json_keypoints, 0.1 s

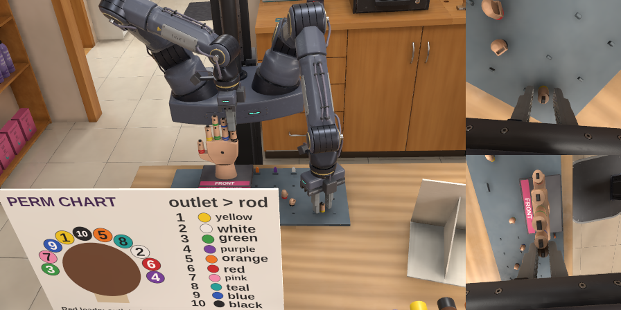R 414 -5 1014, 0 1 -100, -99 11 0, 15. L 576 229 828, 0 0 -100, -40 92 0, 29. Camera 1580 64 1737, -81 -5 -58, 0 100 -9
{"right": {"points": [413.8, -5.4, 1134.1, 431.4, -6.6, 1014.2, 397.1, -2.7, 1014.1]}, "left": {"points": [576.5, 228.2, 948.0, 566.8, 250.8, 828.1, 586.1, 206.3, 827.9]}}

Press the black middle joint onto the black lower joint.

{"right": {"points": [414.0, -5.5, 1122.1, 423.9, -6.2, 1002.1, 404.1, -3.9, 1002.1]}, "left": {"points": [576.5, 228.2, 948.1, 566.9, 250.8, 828.2, 586.1, 206.3, 828.0]}}
